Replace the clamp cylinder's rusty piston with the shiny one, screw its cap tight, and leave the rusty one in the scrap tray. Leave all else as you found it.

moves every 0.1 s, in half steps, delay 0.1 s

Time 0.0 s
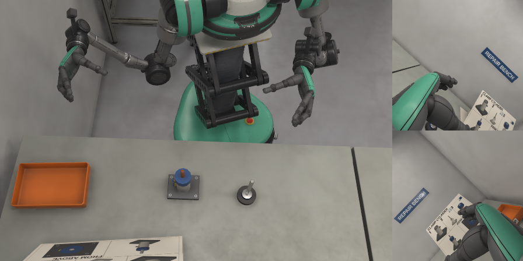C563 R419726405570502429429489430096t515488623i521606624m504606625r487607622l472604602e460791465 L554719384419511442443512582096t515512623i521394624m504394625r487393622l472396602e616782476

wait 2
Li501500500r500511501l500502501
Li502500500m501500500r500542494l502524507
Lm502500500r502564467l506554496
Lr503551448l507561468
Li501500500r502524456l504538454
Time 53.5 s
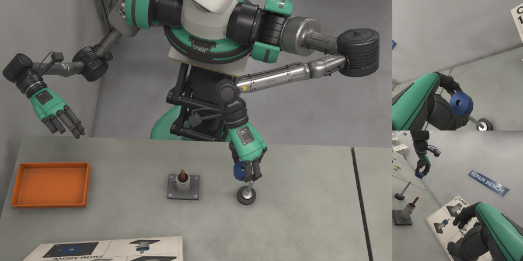C563 R415733370539582458557443441034t515523624i523571625m507572625r490540566l478539560e405768452 L532734342509597476458525587040t514482624i524426625m506426625r490457556l478458551e600686399

R550496485510504507500 L572498497493536493500e605602543
R575494477513506510500 L569498500490536496500e596602560
R594494474517508512500 L564498500489538500500e585604574
R602494471518510513500 L561498500489538503500
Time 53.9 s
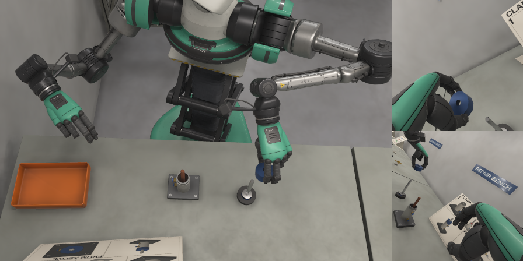C563 R430733366532588465557452433034t515523624i523571625m507572625r490540566l478539560e406766448 L545734342504595468484532593040t514482624i524426625m506426625r490457556l478458551e620708410

R604494470518510513500 L562500501490536504500
R604494470518510513500e524474444 L562500501489536505500
R604496470518510513500e532470438 L561500503489538505500
R605498471518510513500 L561502505490538504500
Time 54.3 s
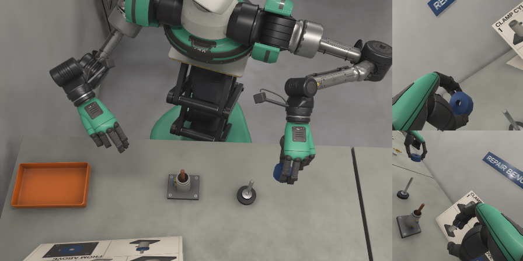C563 R451733360521595476557468424034t515523624i523571625m507572625r490540566l478539560e411760437 L558734342492592462509538592040t514482624i524426625m506426625r490457556l478458551e629731430

R604502470517510514500 L562500507490538504500
R602512471517510514500 L562502510489536503500
R601524469518510513500 L559504513489536503500
R595536472518510513500e535460458 L559506515490538504500
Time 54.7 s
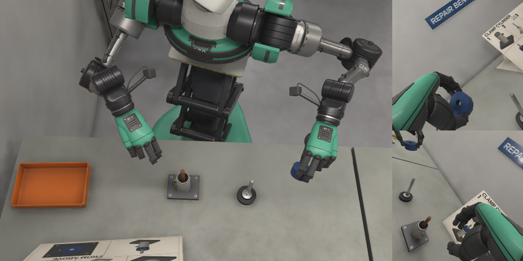C563 R472735354509599488553485417034t515523624i523571625m507572625r490540566l478539560e420752425 L570735343479589460532545583040t514482624i524426625m506427625r490457556l478458551e628745445

R587544475518508513500e516450468 L559506518490538504500
R565544479514508512500e508454476 L558506520489538503500
R547538485510506507500e509468483 L555508522489538503500
R526524492506504503500e504484493 L555508525490538504500e491518508
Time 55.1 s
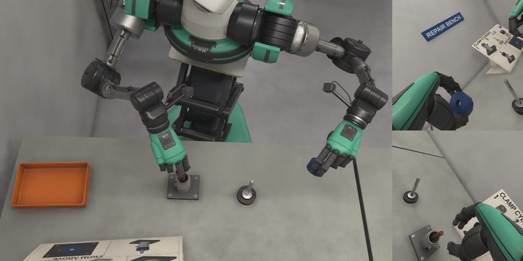C563 R486745350500600499549499413034t515523624i523571625m507572625r490540566l478539560e424743419 L581736347466585460551552568040t514482624i524426625m506427625r490457556l478458551e624753451

L553508527491536503500e497506506
L545508524491532503500e500500497
L535506519493526501500e501498496
L518504510497516500500e503494494
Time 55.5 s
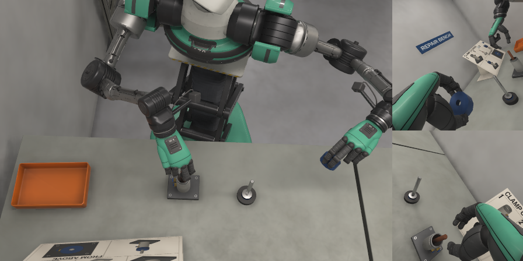C563 R488746350500600500549500413034t515523624i523571625m507572625r490540566l478539560e424743419 L591738352455582464564558551040t514482624i524426625m506427625r490457556l478458551e624754452

L507502504e503494497
L500500500
hold
hold
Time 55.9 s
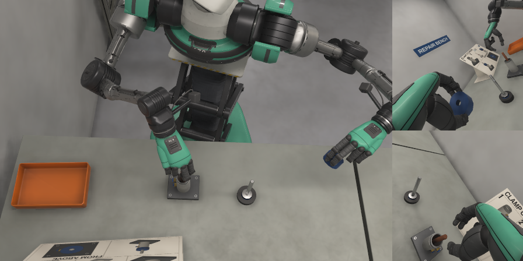C563 R488746350500600500549500413034t515523624i523571625m507572625r490540566l478539560e424743419 L591738353454582465565557549040t514482624i524426625m506427625r490457556l478458551e624754452

hold
hold
L500500500
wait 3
R501516501e490500504
R504532501e489508508
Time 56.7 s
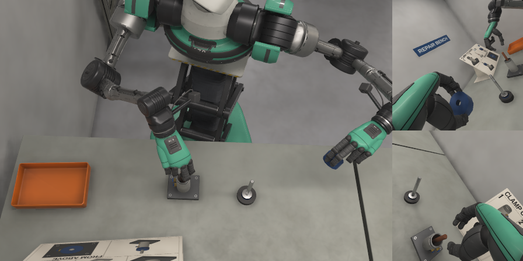C563 R488747350500600500549500413034t515523624i523571625m507572625r490540566l478539560e423743419 L592738353454582465565557549040t514482624i524426625m506427625r490457556l478458551e624754452

R503546503
R503550503
R501552501
R500546500
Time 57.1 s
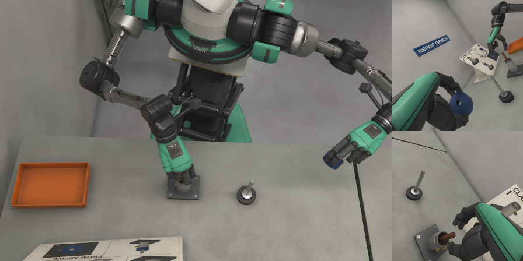C563 R488757350500600500549500413034t515523624i523571625m507572625r490540566l478539560e421747422 L591738353454582465565557549040t514482624i524426625m506427625r490457556l478458551e624754452

R500538500
R500530500
R500516500
hold
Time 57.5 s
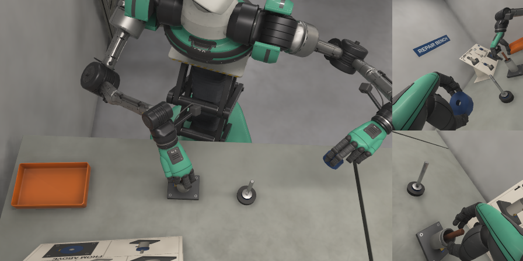C563 R488763350500600500549500413034t515523624i523571625m507572625r490540566l478539560e421750424 L591738353454582465565557549040t514482624i524426625m506427625r490457556l478458551e624754452

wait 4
R499498501
Lt504455482i497526492m501520494
hold
hold
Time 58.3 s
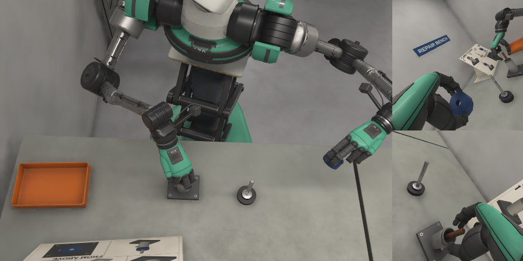C563 R488763350500600500549500413034t515523624i523571625m507572625r490540566l478539560e421751424 L591738353454582465565557549040t512481624i524426625m507426626r490457556l478458551e624754452

Rt500505500i500496500m500496500
hold
Ri500496500m500496500
Rt500504500i500496500m500495500 Lt509456483m498522492
